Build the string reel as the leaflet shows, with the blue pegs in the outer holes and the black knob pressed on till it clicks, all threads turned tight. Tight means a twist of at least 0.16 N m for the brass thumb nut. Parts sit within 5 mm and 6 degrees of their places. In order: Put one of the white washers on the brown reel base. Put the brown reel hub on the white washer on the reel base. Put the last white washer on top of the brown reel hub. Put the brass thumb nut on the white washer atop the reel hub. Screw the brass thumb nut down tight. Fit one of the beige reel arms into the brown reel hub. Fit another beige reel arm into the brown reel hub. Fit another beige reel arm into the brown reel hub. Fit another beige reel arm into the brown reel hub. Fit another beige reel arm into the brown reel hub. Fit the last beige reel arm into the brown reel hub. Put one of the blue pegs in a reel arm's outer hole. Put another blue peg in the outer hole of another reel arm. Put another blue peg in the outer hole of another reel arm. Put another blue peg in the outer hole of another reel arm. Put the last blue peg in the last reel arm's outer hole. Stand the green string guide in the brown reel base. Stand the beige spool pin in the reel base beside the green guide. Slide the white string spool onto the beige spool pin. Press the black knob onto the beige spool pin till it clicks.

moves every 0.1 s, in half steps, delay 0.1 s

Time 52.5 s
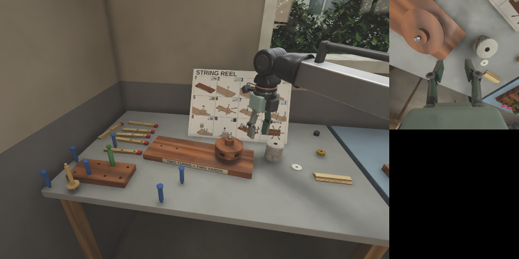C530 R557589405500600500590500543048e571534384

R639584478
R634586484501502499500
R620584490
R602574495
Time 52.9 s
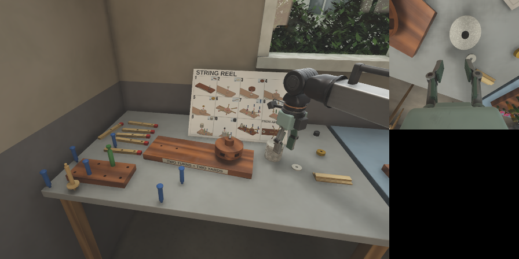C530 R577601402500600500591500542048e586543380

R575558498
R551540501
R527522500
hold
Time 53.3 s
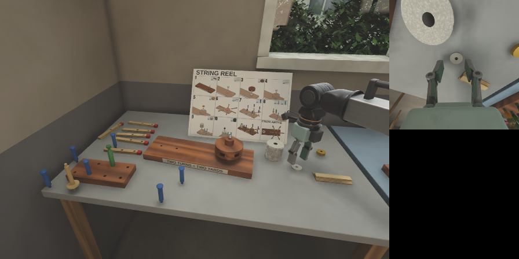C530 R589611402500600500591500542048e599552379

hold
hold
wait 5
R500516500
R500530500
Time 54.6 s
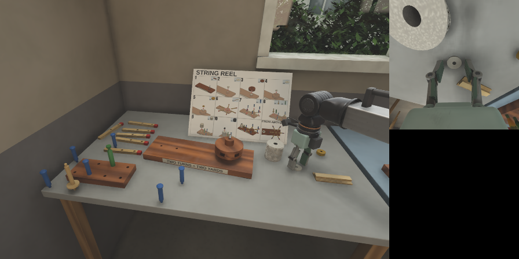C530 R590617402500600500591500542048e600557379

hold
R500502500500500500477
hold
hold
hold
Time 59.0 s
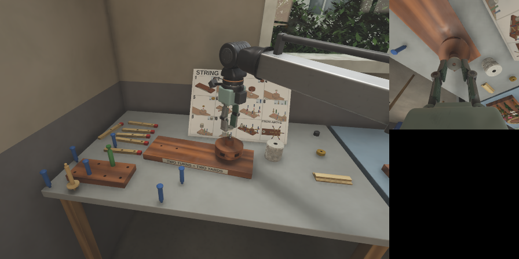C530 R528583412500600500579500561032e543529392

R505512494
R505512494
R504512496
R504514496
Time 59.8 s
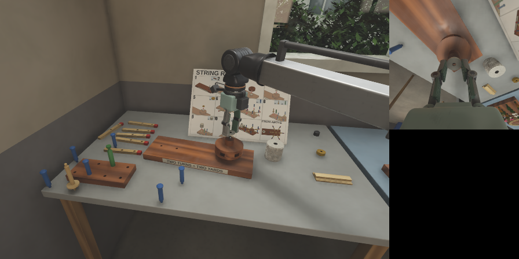C530 R529587410500600500579500561032e544532390

R499516499
R500516500
R500514500
R500514500
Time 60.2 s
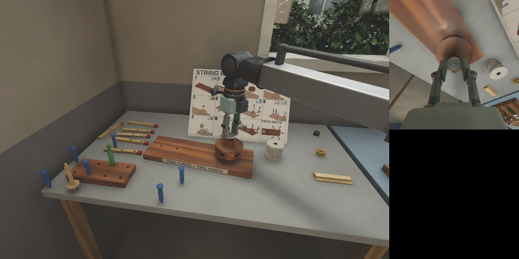C530 R529590410500600500579500561032e544534390

R500512500
R500510500
hold
hold
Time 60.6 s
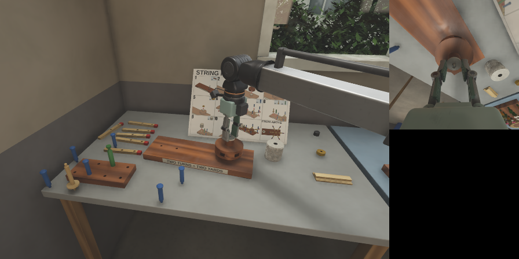C530 R529592410500600500579500561032e544536390

hold
R500500500500500500513
hold
hold
hold
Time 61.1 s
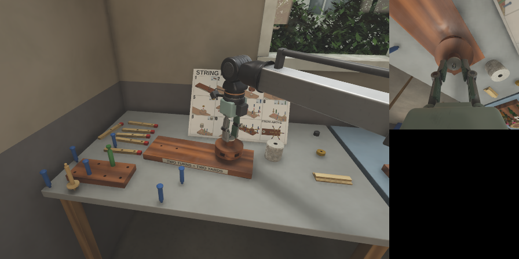C530 R529592410500600500579500561035e544536390

R500498500
R500484500
R500464500
R504434501
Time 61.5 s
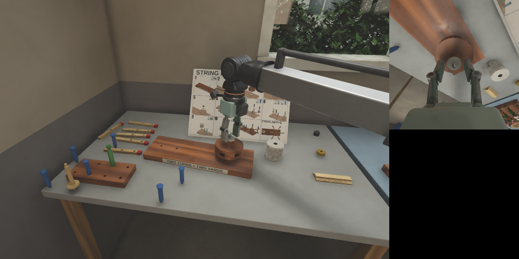C530 R529592410500600500579500561045e544536390

R516416501
R551430506
R593460511500496500500
R632500515500492500500
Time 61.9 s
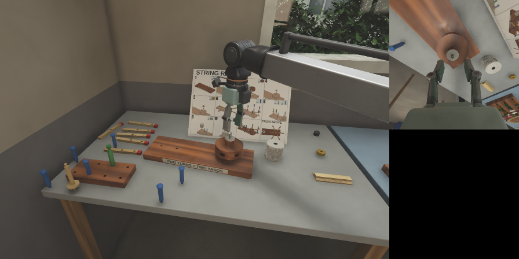C530 R531580410500600500579500561045e546526390

R654528519500488500500
R664548520500484500500
R666558519500482500500
R666562519500482500500
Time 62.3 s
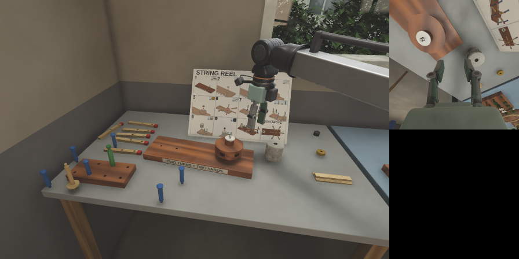C530 R557584414500600500575500567045e574530393

R664562520500482500500
R664562520501482499500
R664564520500482497500
R664564520501482499500
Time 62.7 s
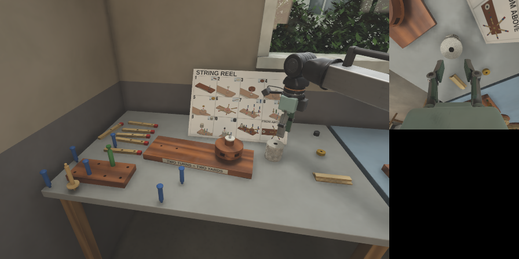C530 R581592417499600500568500573045e592537394

R662564518500484500500
R649558517500486500500
R632550515
R600538513
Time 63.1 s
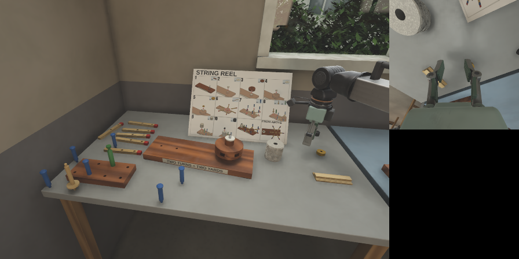C530 R607603420499600500561500579045e615546396

R568526508
R537514504
hold
hold
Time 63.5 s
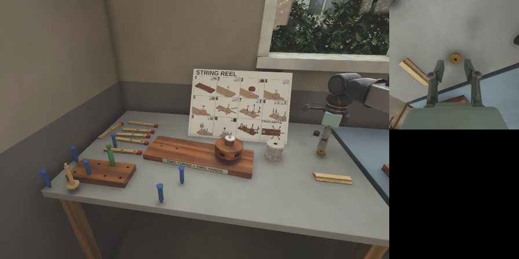C530 R621608421499600500560500580045e627550397

hold
hold
R500500500
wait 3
R500510500
R500522500
R501538501
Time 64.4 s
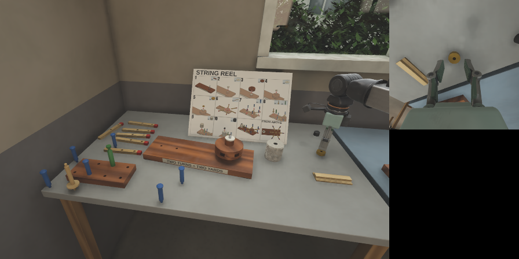C530 R621608421500600500560500580045e627551397

R501546501
R501542501500498500500
R500534500
hold
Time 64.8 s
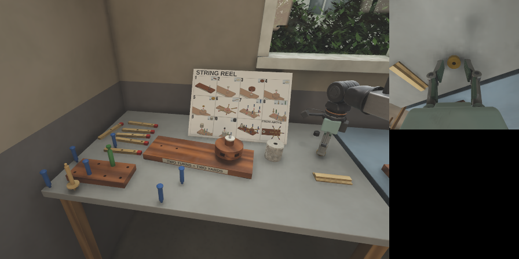C530 R621615421500600500560500580045e627556397

hold
hold
R499500501500500500476
hold
hold
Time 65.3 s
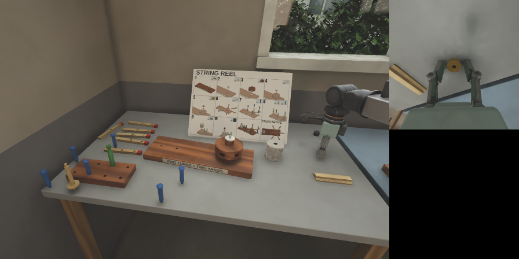C530 R621617421500600500559500581045e627558397

R500500500
hold
hold
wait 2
R499486499
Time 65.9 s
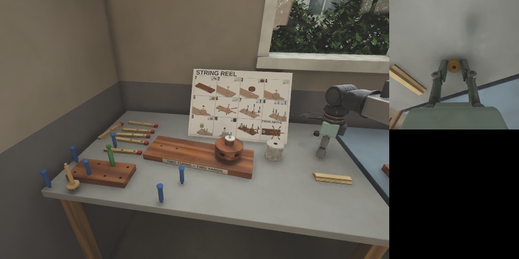C530 R621617421500600500559500581031e627558397

R493470499
R469444496500494500500
R440426491500486500500
R402422486500468500500
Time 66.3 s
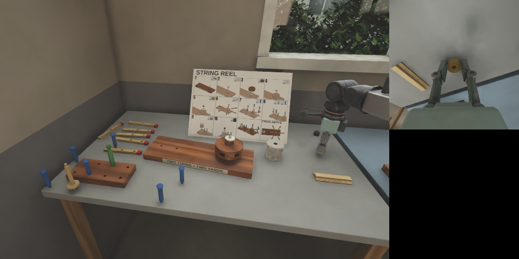C530 R619612421500600500558500581031e626555397

R373426482500452500500
R356438480500434500500
R349444478500422500500
R348450477500414500500
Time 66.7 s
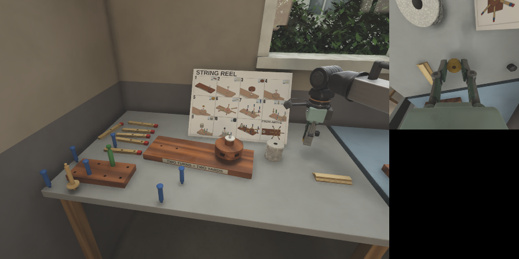C530 R599600418500600500534500594031e610544395

R345452477500412500500
R345454477500412500500
R343456476499412501500
R342458477499410501500
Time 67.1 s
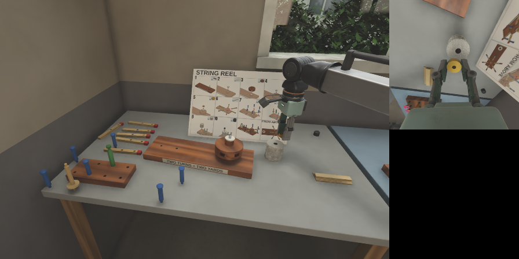C530 R574593415501600500485500599031e588537393

R342458477499412501500
R345460477500420500500
R349464478500430500500
R363472481500450500500
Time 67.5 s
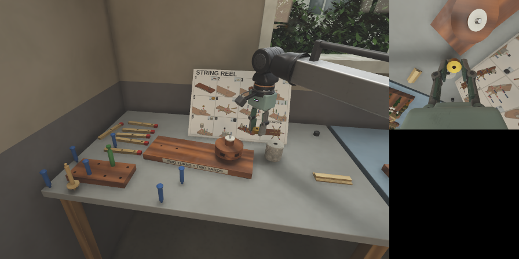C530 R549586411500600500441500581031e565531391

R380478483500466500500
R410486488
R437490491500492503500
R466496496
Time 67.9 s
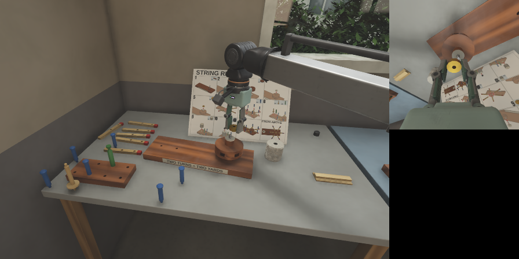C530 R530582408501600500427501568031e546528389

hold
R496500499500500500500
hold
hold
hold
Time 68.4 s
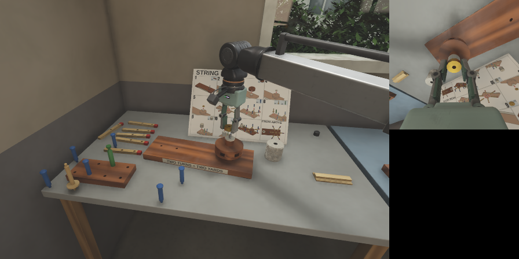C530 R527582408500600500426500568031e542527388

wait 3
R501500501
R503504503
R504508504
R506510505
R506512505
R506510508
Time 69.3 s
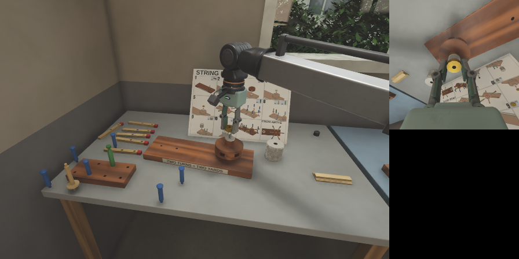C530 R528583409500600500426500568031e543528389

R505510507
R505510507
R504512504
R504514504
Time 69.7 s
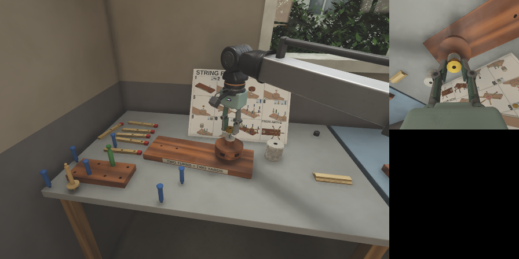C530 R528585410500600500426500568031e544530390

R503514503
R501514501
R500514500
R500514500
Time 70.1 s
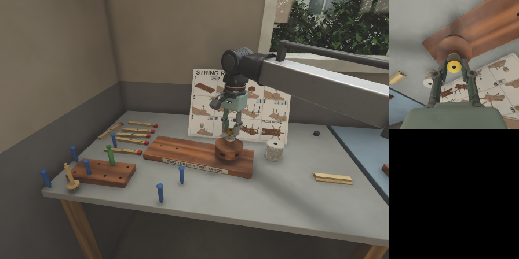C530 R529587410500600500426500568031e544532390

R500512500
hold
hold
hold
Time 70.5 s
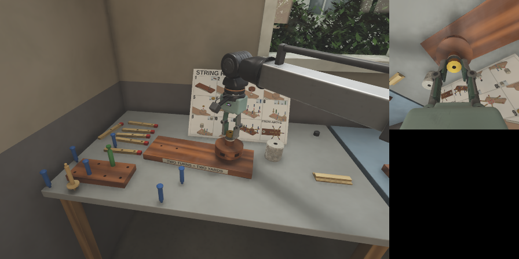C530 R529589410500600500426500568031e544534390

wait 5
R500500500500546500500
R500500500500594500500
R500500500500632500500
R500500500500646500500
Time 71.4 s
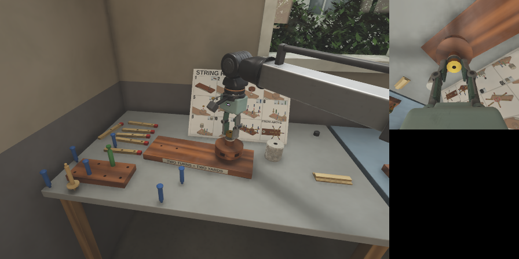C530 R529589410500600500441500580031e544534390

R500500500500650500500
R500500500500652500500
R500500500500652500500
R500500500500650500500
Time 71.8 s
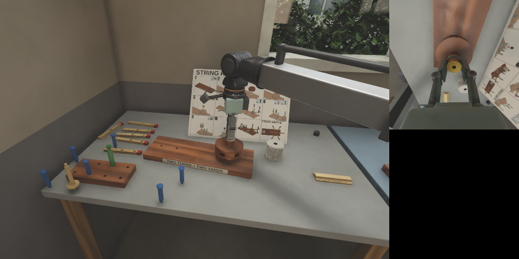C530 R529589410500600500518500598031e544534391

R500500500500650500500
R500500500500650500500
R500500500500652500500
R500500500500652500500
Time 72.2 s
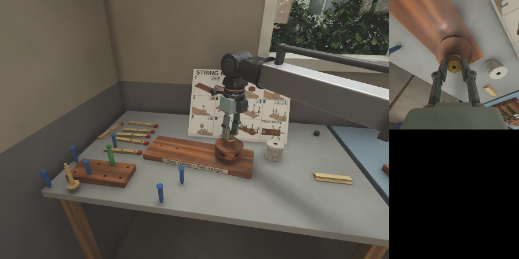C530 R529589410500600500585500552031e544534391

R500500500500652500500
R500500500500652500500
R500500500500652500500
R500500500500652500500
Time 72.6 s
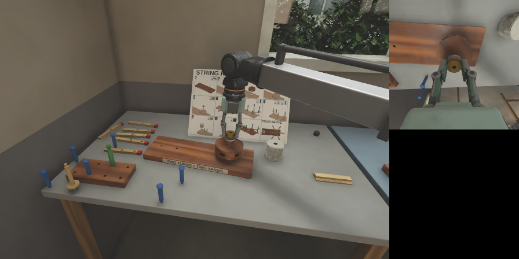C530 R529589410500600500596500471031e544534391

R500500500500652500500
R500500500500652500500
R500500500500652500500
R500500500500650500500
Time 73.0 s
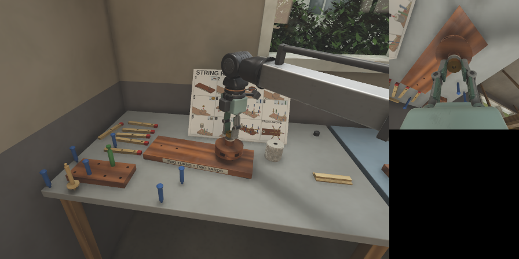C530 R529589410500600500532500405031e544534391

R500500500500650500500
R500500500500644500500
R500500500500606500500
hold
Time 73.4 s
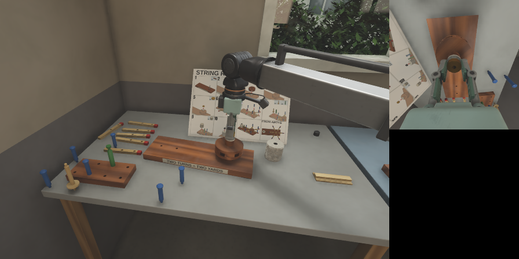C530 R529590410500600500460500408031e544534391

hold
R500500500500506500500
hold
hold
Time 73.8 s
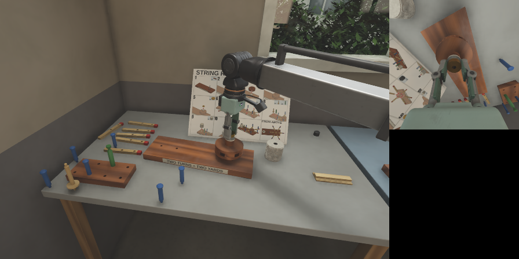C530 R529590410500600500438500421031e544534391

hold
R500500500500500500510
R500500500500500500509
hold
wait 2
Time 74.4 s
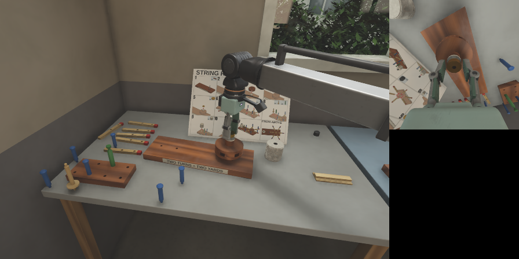C530 R529590410500600500438500422040e544534391

hold
R500500500500476500500
R500500500500430500500
R500500500500388500500
R500500500500362500500
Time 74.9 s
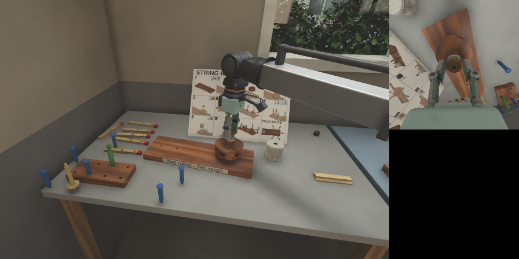C530 R529590410500600500448500415040e544534391

R500500500500352500500
R500500500500348500500
R500500500500348500500
R500500500500348500500
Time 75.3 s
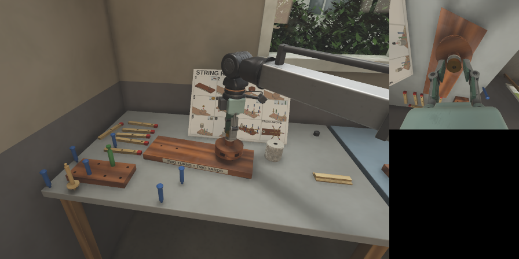C530 R529590410500600500524500403040e544534391

R500500500500348500500
R500500500500348500500
R500500500500348500500
R500500500500348500500
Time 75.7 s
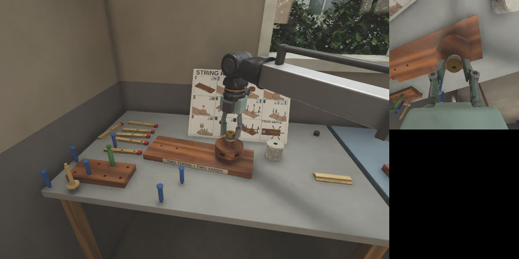C530 R529590410500600500589500454040e544534391

R500500500500348500500
R500500500500348500500
R500500500500350500500
R500500500500350500500
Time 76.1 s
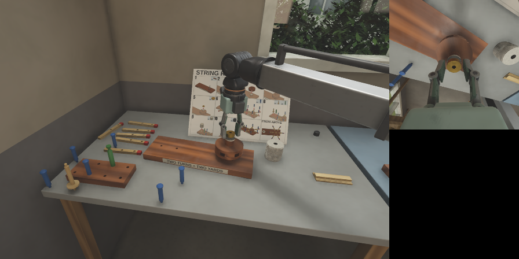C530 R529590410500600500593500536040e544534391

R500500500500348500500
R500500500500348500500
R500500500500348500500
R500500500500348500500
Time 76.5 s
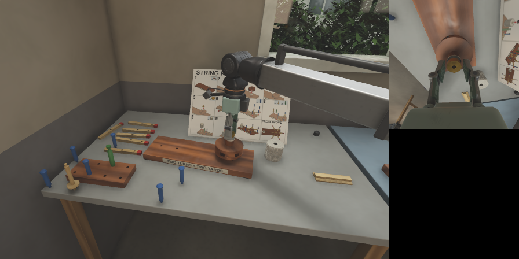C530 R529590410500600500536500593040e544534391

R500500500500348500500
R500500500500348500500
R500500500500348500500
R500500500500348500500
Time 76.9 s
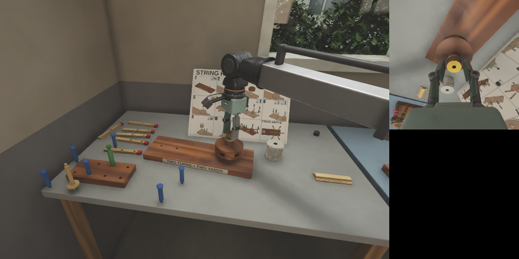C530 R529590410500600500454500589040e544534391

R500500500500348500500
R499500499500350500500
R499500499500374500487
R500500500500418500500
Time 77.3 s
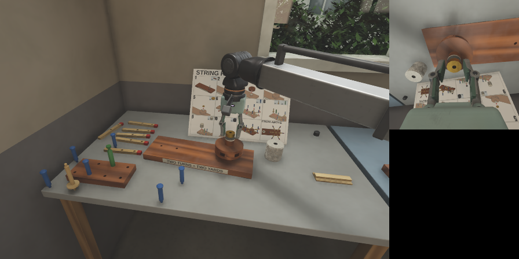C530 R529590410500600500403500524040e544534391

hold
hold
R500500500
hold
